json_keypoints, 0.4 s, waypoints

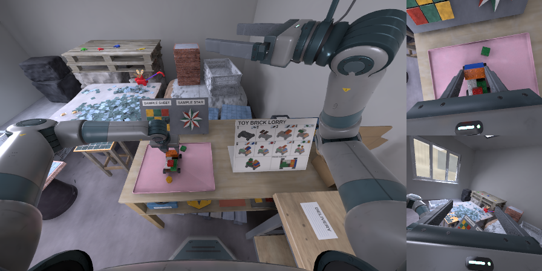R 552 -61 630, 64 76 -7, 77 -64 9, 128. L 589 180 95, 32 1 -95, 2 -100 0, 63. Head 0 47. Camera 135 0 712, 68 0 -73, 0 -100 0
{"right": {"points": [475.2, -152.3, 638.4, 495.4, -13.6, 623.4, 608.9, -107.6, 636.1]}, "left": {"points": [550.1, 178.9, 208.8, 589.9, 138.4, 95.3, 588.1, 221.2, 95.3]}, "head": [0.001, 0.822]}

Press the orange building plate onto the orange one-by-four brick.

{"right": {"points": [476.0, -152.5, 638.0, 496.2, -13.8, 623.0, 609.7, -107.9, 635.7]}, "left": {"points": [550.2, 177.7, 205.8, 589.9, 142.1, 92.3, 588.4, 214.9, 92.3]}}
